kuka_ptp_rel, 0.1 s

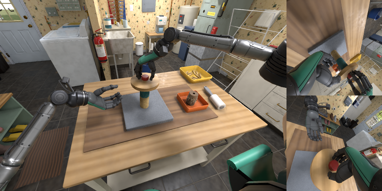R joints 103 55 -99 89 111 -56 -26, 544 -194 251, -1 -1 -100, 57 82 -1, 46, tips 15 17 124, 22 77 126, 4 77 126, -13 77 122, -28 80 109. L joints 34 25 -33 100 75 -61 132, 515 -41 222, 19 -97 13, -18 9 98, 42, tips 15 -18 124, 21 -75 125, 4 -75 125, -13 -76 122, -27 -77 109. Torso joints 350. Base. Head -19 40. Camera 95 -28 555, 70 -25 -67, -32 -95 1

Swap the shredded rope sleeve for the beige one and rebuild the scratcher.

R: PTP_REL {A1 -2.01, A2 -3.77, A3 2.57, A4 -6.94, A5 4.03, A6 -7.61, A7 -12.92}
R: GRIP(33.6)
